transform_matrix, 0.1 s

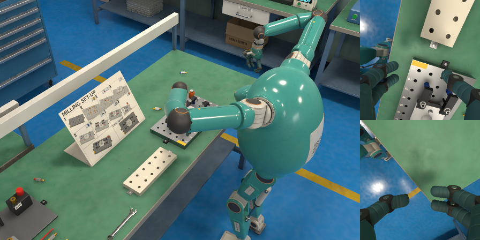R 284 -392 152, 1 1 -100, 82 -57 1, 30, tips 0 -24 130, 12 23 131, -12 23 130. L 343 271 145, -1 0 -100, 96 27 -1, 69, tips 0 44 146, 12 -42 147, -12 -42 147. Base. Camera -365 1309 1311, 42 -62 -66, -82 -57 1
right matrix: 0.566 0.824 0.011 0.284 0.824 -0.566 0.007 -0.392 0.012 0.005 -1.000 0.152; gripper: 0.030; thumb: 0.000 -0.024 0.130; index: 0.012 0.023 0.131; middle: -0.012 0.023 0.130
left matrix: -0.268 0.963 -0.012 0.343 0.963 0.268 -0.002 0.271 0.001 -0.012 -1.000 0.145; gripper: 0.069; thumb: 0.000 0.044 0.146; index: 0.012 -0.042 0.147; middle: -0.012 -0.042 0.147
base: 0.000 0.000 0.000

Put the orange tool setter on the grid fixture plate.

right matrix: 0.566 0.824 0.011 0.284 0.824 -0.566 0.005 -0.392 0.011 0.006 -1.000 0.152; middle: -0.012 0.023 0.131
left matrix: -0.269 0.963 -0.012 0.321 0.963 0.269 -0.002 0.316 0.001 -0.012 -1.000 0.149; gripper: 0.070; thumb: 0.000 0.043 0.146; index: 0.012 -0.043 0.147
